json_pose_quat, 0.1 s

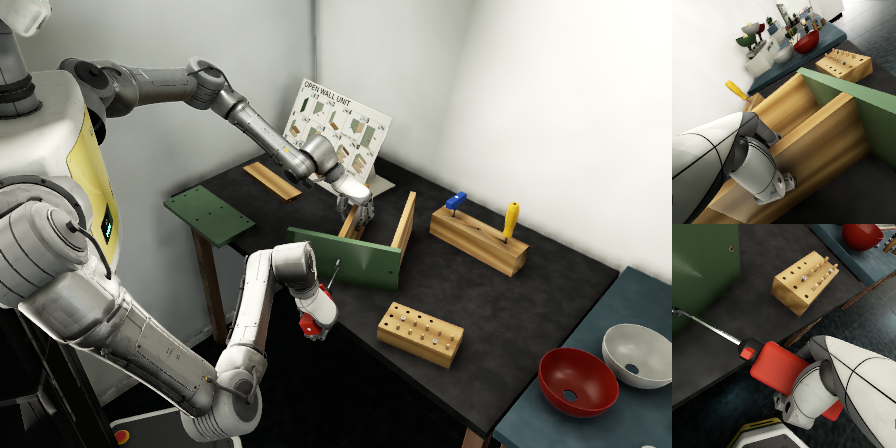R 480 33 775, -29 33 -90, 74 -52 -43, 0, tips 17 40 129, 24 57 132, 6 49 130, -11 57 130. L 675 297 842, 4 -2 -100, -82 57 -5, 10, tips 15 -31 134, 26 -57 135, 6 -57 135, -11 -57 132. Base. Camera 313 -802 1736, 21 76 -61, 96 -26 0
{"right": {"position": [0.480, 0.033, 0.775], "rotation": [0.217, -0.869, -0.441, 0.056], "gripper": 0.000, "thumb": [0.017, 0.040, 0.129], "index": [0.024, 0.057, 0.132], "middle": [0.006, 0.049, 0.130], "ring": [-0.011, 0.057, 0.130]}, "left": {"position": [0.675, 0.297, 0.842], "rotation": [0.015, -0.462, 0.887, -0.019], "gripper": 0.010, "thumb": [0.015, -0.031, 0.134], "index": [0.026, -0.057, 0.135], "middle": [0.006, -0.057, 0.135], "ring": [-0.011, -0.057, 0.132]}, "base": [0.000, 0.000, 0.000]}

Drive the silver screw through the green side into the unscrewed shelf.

{"right": {"position": [0.477, 0.030, 0.775], "rotation": [0.217, -0.868, -0.442, 0.057], "thumb": [0.018, 0.063, 0.121], "index": [0.022, 0.045, 0.126], "middle": [0.005, 0.048, 0.130], "ring": [-0.012, 0.055, 0.129]}, "left": {"position": [0.672, 0.298, 0.831], "rotation": [0.013, -0.462, 0.887, -0.016], "gripper": 0.000, "thumb": [0.019, -0.069, 0.118], "index": [0.021, -0.036, 0.125], "middle": [0.006, -0.046, 0.129], "ring": [-0.011, -0.052, 0.129]}}
